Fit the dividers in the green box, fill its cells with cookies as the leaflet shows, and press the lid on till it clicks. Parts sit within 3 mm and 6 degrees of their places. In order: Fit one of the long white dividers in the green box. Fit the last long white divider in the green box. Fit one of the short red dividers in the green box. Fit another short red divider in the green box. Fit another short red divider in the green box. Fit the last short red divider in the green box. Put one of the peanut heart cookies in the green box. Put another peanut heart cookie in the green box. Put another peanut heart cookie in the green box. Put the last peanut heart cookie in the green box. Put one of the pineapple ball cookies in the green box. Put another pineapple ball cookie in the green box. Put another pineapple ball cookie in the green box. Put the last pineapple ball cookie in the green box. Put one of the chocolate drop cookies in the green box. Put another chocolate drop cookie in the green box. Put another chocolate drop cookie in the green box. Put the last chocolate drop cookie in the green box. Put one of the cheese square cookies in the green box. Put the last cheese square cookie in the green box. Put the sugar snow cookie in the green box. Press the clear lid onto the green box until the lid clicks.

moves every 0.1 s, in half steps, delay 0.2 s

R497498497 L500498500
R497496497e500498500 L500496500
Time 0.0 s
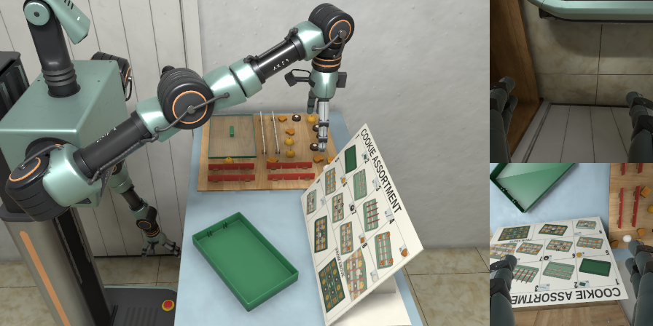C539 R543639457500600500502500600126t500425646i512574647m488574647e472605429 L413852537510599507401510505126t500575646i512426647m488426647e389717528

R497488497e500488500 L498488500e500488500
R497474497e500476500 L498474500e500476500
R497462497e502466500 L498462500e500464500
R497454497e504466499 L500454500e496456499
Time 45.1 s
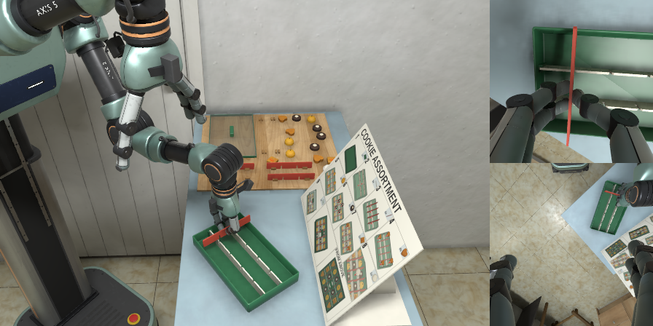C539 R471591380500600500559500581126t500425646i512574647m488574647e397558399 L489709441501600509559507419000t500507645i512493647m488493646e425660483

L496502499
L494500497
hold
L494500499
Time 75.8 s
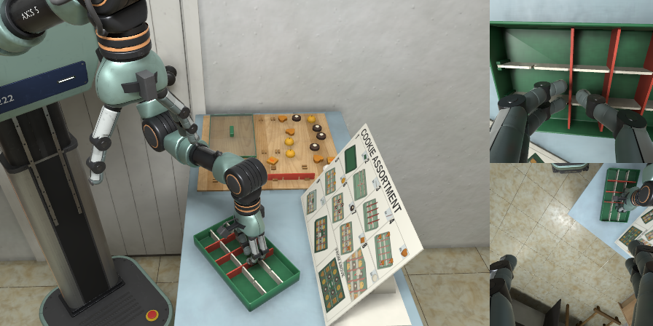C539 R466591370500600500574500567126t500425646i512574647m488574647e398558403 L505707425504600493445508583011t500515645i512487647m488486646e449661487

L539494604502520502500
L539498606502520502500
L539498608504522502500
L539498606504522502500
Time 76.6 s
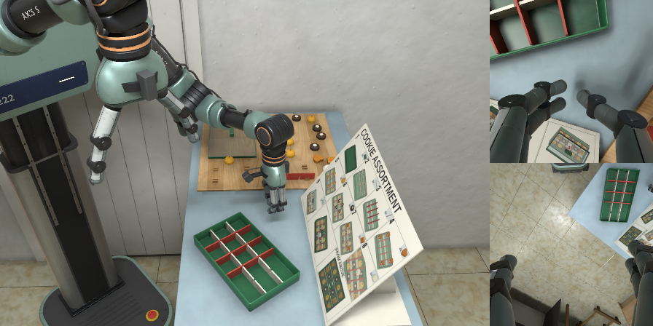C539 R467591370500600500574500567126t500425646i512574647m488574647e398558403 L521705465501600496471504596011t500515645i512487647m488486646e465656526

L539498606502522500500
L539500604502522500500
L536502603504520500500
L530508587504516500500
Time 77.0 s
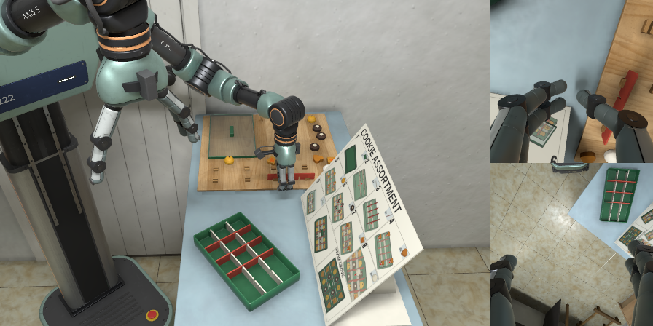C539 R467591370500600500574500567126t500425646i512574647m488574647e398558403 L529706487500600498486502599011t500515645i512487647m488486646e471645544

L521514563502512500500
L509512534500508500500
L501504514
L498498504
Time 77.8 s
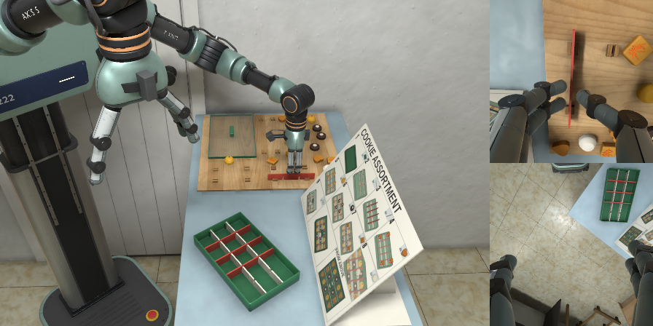C539 R467591370500600500574500567126t500425646i512574647m488574647e398558403 L536709504500600500498500600011t500515645i512487647m488486646e473639552

L498520498
L498526498
L496524500500498500500
L496516502
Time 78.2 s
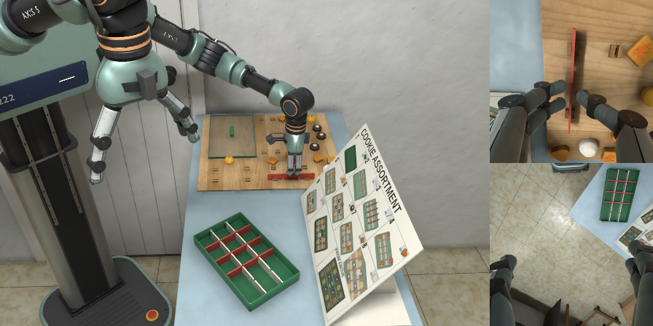C539 R467591370500600500574500567126t500425646i512574647m488574647e398558403 L536713504500600500497500600011t500515645i512487647m488486646e472641550

L498508500
L498502500
hold
Li500501500
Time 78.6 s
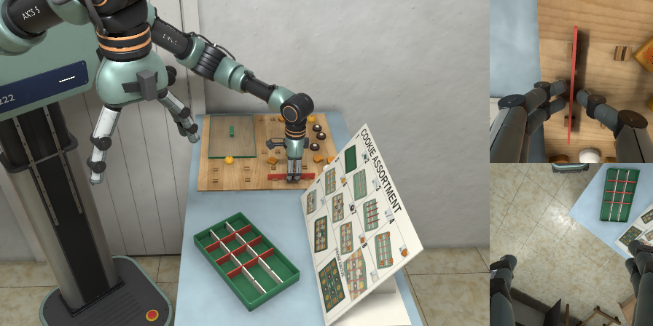C539 R467591370500600500574500567126t500425646i512574647m488574647e398558403 L536716504500600500496500600011t500515645i512487647m488486646e471643548

Lt500495500i500505500m500504500
hold
Lt500495500i500505500m500504500
Lt500495500i500505500m500504500
Lt500495500i500505500m500504500
Lt500501500i500501500m500504501
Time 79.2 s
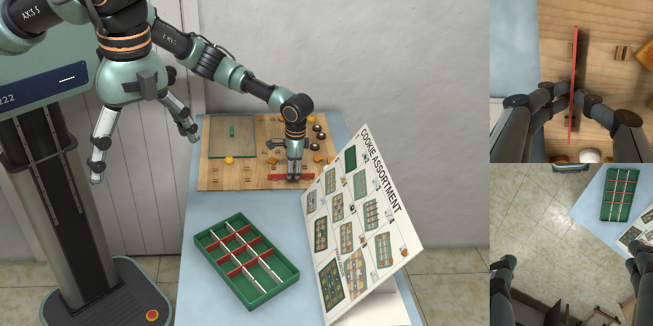C539 R467591370500600500574500567126t500425646i512574647m488574647e398558403 L536716504500600500497500600002t500510645i512491647m488490646e471643548

Lt500495498i500505498m500503499
Lt500486493i500511495m500509496
Lt500478488i500517491m500514492
Lt500477486i500519490m500516491
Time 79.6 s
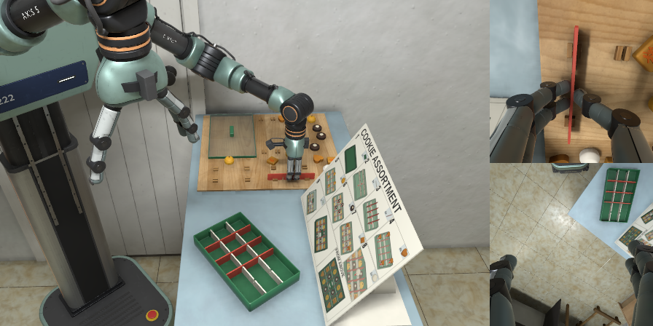C539 R467591370500600500574500567126t500425646i512574647m488574647e398558403 L536716504500600500497500600000t500509646i512493647m488492647e471643548

Lt500478487m500516491
hold
hold
L496476500
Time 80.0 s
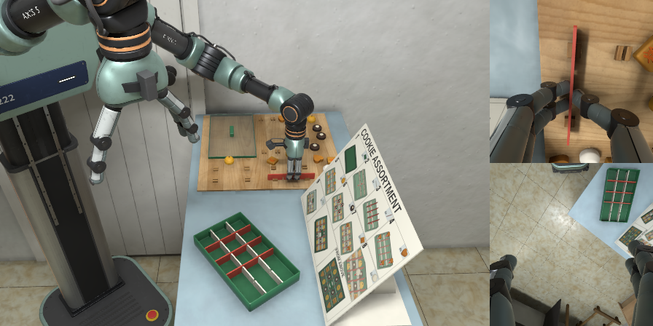C539 R467592370500600500574500567126t500425646i512574647m488574647e398558403 L536716504500600500496500600000t500507645i512493647m488493646e471643548

L496456498
L492444490500498500500
L483446477500496500500
L468458449498490500500
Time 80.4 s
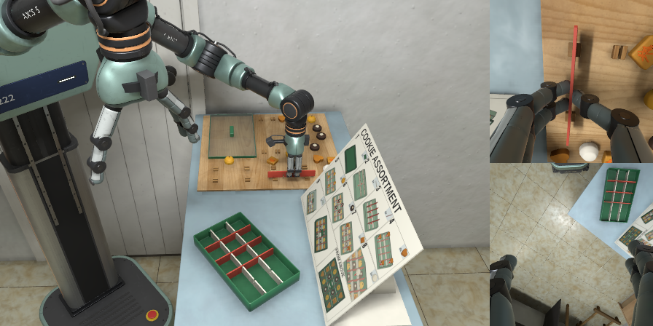C539 R467591370500600500574500567126t500425646i512574647m488574647e398558403 L536711503500600500496500600000t500507645i512493647m488493646e472639551

L457474426498484502500
L452490410498482502500
L456494400496482502500
L459498396496480502500
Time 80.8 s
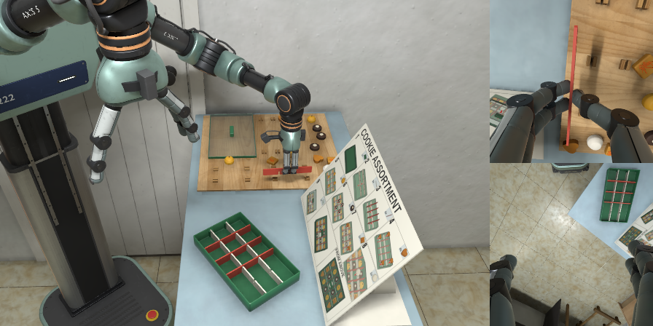C539 R467591370500600500574500567126t500425646i512574647m488574647e398558403 L528704490499600499487501599000t500507645i512493647m488493646e471644546

L467496395498480502500
L469498393498480500500
L473498393496482500500
L475498393496482500500
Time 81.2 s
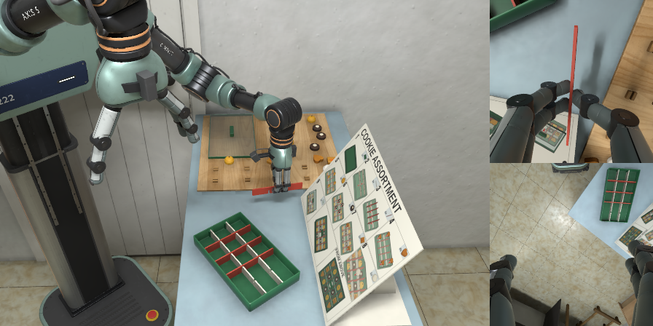C539 R467591370500600500574500567126t500425646i512574647m488574647e398558403 L522703471498600497474503597000t500507645i512493647m488493646e466656526

L477496391496480500500
L477496393496480500500
L477498391496480500500
L477498391496480500500
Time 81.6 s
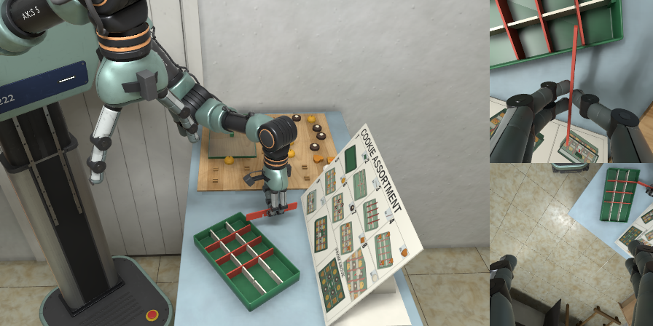C539 R467591370500600500574500567126t500425646i512574647m488574647e398558403 L517704446498600493460505591000t500507645i512493647m488493646e461659504

L477498395498480500500
L479500395496482498500
L480504401496482498500
L483510423496486498500
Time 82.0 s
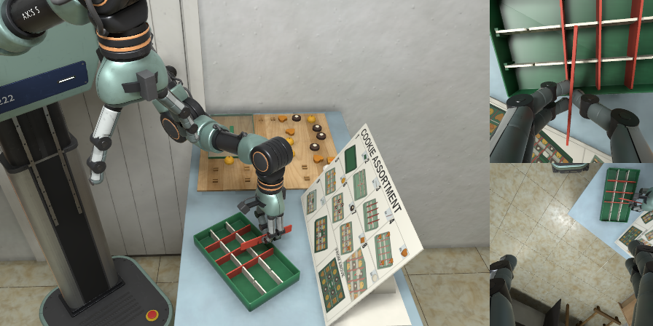C539 R467591370500600500574500567126t500425646i512574647m488574647e398558403 L513704426498600492449506586000t500507645i512493647m488493646e458656485

L488514450498490500500
L493510478
hold
hold
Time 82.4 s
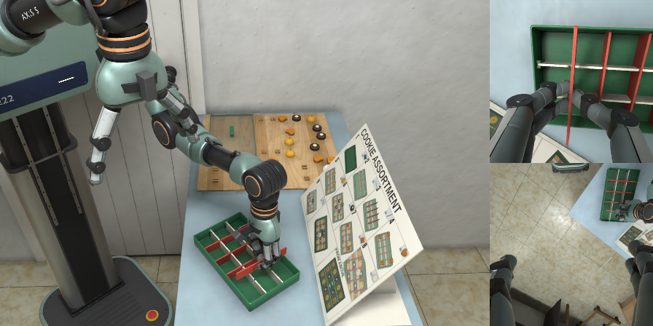C539 R467591370500600500574500567126t500425646i512574647m488574647e398558403 L510707411499600490441507581000t500507645i512493647m488493646e456652476

L498498502
hold
L500502500500498500500
L500504500500496502500
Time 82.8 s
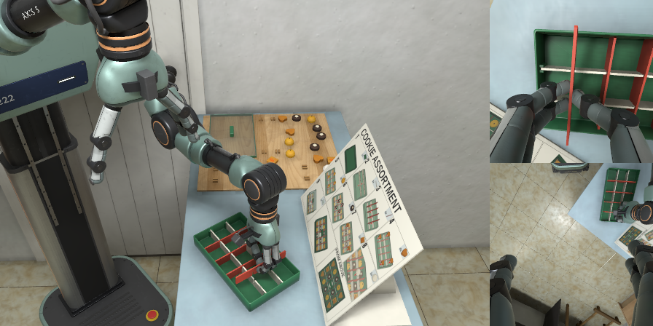C539 R467591370500600500574500567126t500425646i512574647m488574647e398558403 L510707411499599490441508580000t500507645i512493647m488493646e456652476

L500506500
L498504500
L496506502
L496506502
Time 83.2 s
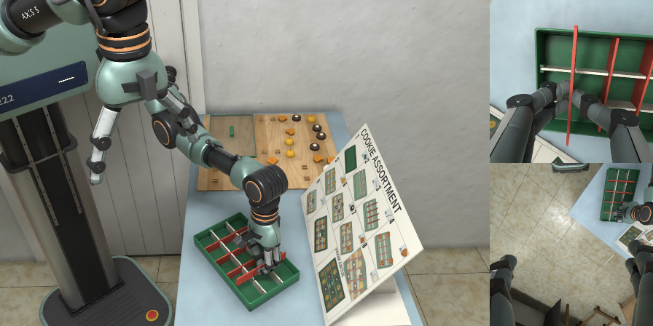C539 R467591370500600500574500567126t500425646i512574647m488574647e398558403 L511708411499599490440507579000t500507645i512493647m488493646e457651475

L498506502t500479489i500520490m500517492
L500502502
L502498504
L502498504
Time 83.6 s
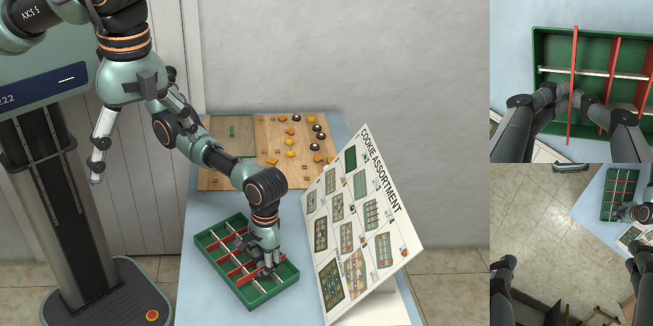C539 R467591370500600500574500567126t500425646i512574647m488574647e398558403 L511710411499599490440507579000t500507645i512493647m488493646e457651476

L500502502
L496504502502500498500
L496506502
L496508500504500496500
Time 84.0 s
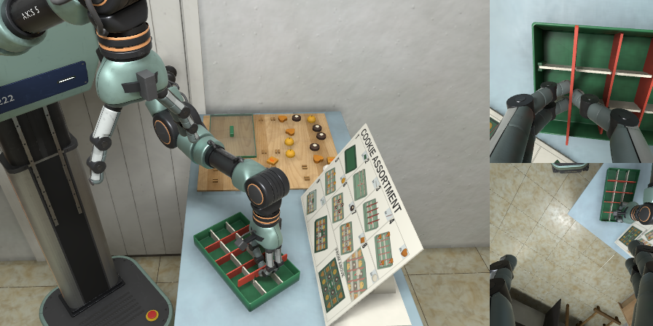C539 R467591370500600500574500567126t500425646i512574647m488574647e398558403 L512710411499599490440507579000t500507645i512493647m488493646e457651476

L496510500504500496500
L496510498504500494500
L496510500
L494510500502500496500
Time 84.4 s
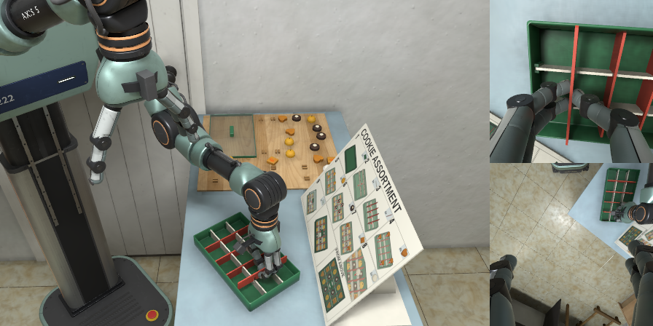C539 R467591370500600500574500567126t500425646i512574647m488574647e398558403 L511713411502600493440507580000t500507645i512493647m488493646e456651475

L496510500
L496508500
L498506500
L496508502
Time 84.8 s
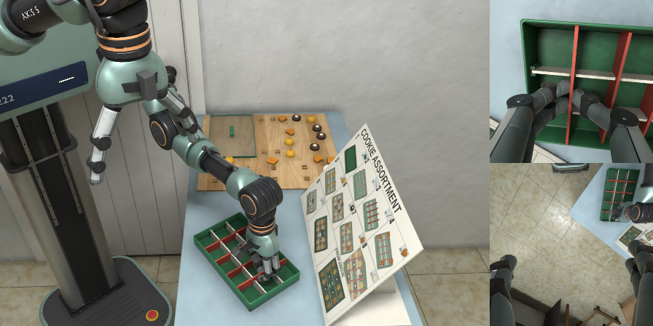C539 R467591370500600500574500567126t500425646i512574647m488574647e398558403 L511715411504600494440507580000t500507645i512493647m488493646e455651474

L496508502
L496506502
L498502500
hold
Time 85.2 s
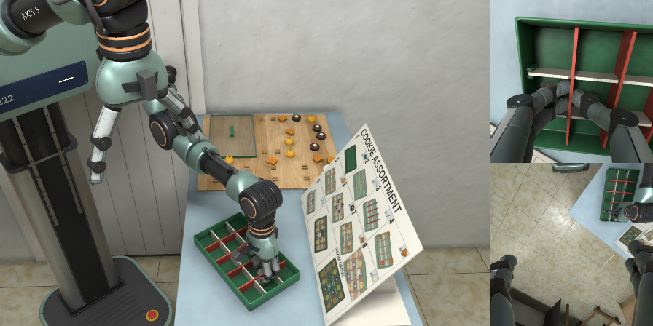C539 R467591370500600500574500567126t500425646i512574647m488574647e398558403 L511717411504600494440507580000t500507645i512493647m488493646e455651474

hold
hold
L498498500
hold
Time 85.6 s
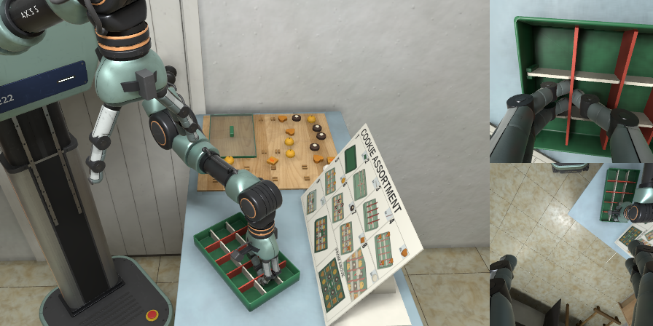C539 R466591370500600500574500567126t500425646i512574647m488574647e398558403 L511717411504600494440507580000t500507645i512494647m488493646e456651474

hold
hold
Lt500481490i500517491m500516492
Lt500491496i500508497m500507497
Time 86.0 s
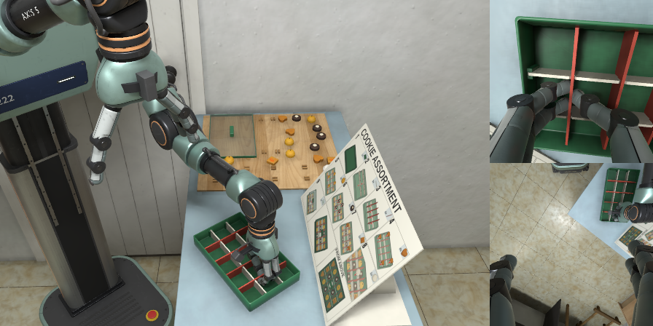C539 R467592370500600500574500567126t500425646i512574647m488574647e398558403 L511717411504600494440507580000t500507645i512494647m488493646e456651474

Lt500501500i500499500m500499500
Lt500502500i500498500m500498500
Lt500503500i500497500m500497500
Lt500503500i500497500m500497500
Lt500505500i500495500m500495500
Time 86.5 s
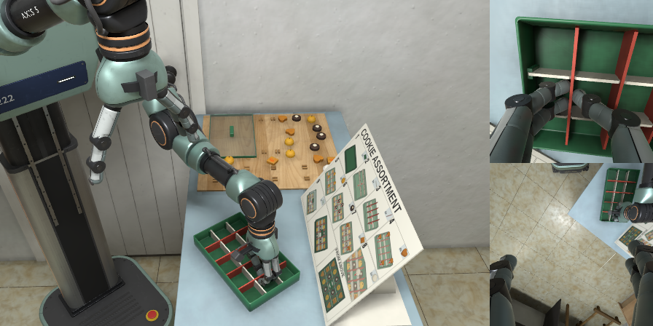C539 R467591370500600500574500567126t500425646i512574647m488574647e398558403 L511717411504600494440507580002t500510645i512491647m488490646e456651474

Lm500497500
hold
hold
hold
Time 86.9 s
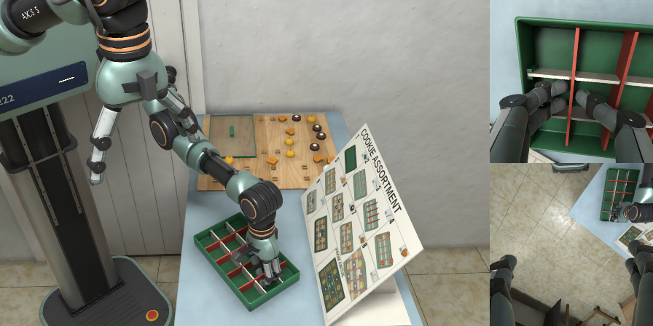C539 R467591370500600500574500567126t500425646i512574647m488574647e398558403 L511717411504600494440507580011t500515645i512486647m488487646e456651474

L498482502
L496462502
L501448512500502500500
L505448528502506500500t500502500i500499499m500498500
L514460557502512500500t500510500i500490499m500490500
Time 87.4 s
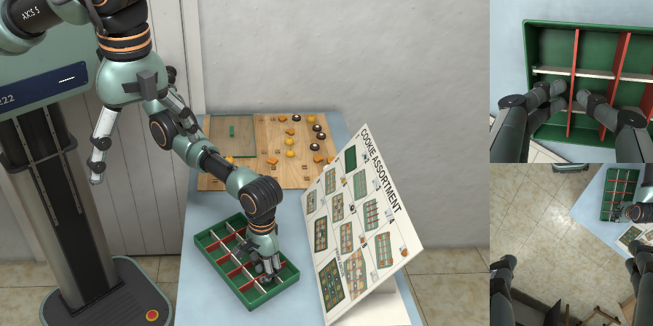C539 R467591370500600500574500567126t500425646i512574647m488574647e398558403 L511710413504600494441507580011t500515645i512486647m488486646e455652475

L522474587502518502500t500511500i500489500m500489500
L529488605502522502500
L533494611502524502500
L533498613502524500500
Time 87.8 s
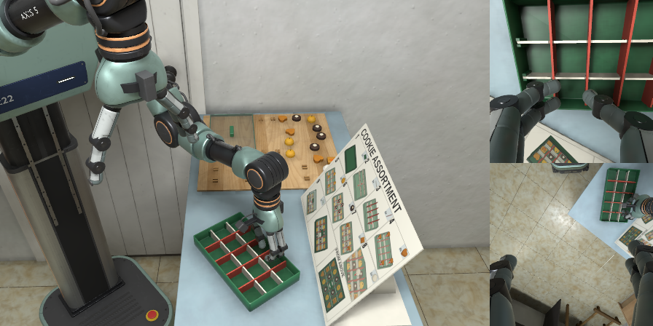C539 R467591370500600500574500567126t500425646i512574647m488574647e398558403 L517705430502600495452506587032t500525645i512476647m488476646e458656487

L531498613502524500500
L531498613502524502500
L533498611502524502500
L537498611502524500500
